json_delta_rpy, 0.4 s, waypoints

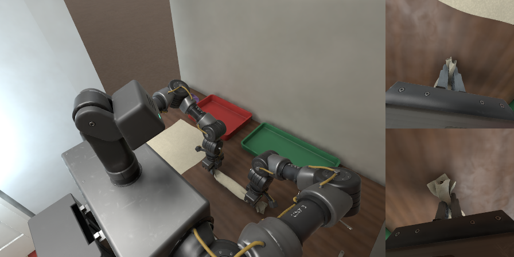R 451 -120 852, 0 0 -100, -100 -1 0, 8. L 449 130 852, 0 0 -100, 100 0 0, 9. Base. Camera 8 -310 1755, 45 58 -68, 73 -67 -9

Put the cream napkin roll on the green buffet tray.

{"right": {"position": {"x": 14.5, "y": -9.9, "z": 21.1}, "rotation": {"roll": -0.3, "pitch": -1.0, "yaw": 0.0}, "grip": 0.05}, "left": {"position": {"x": 15.9, "y": -9.7, "z": 21.6}, "rotation": {"roll": -0.3, "pitch": -1.3, "yaw": 0.0}, "grip": 0.06}, "base": {"forward": 0.1, "left": 0.0, "turn_left": 0.0}}
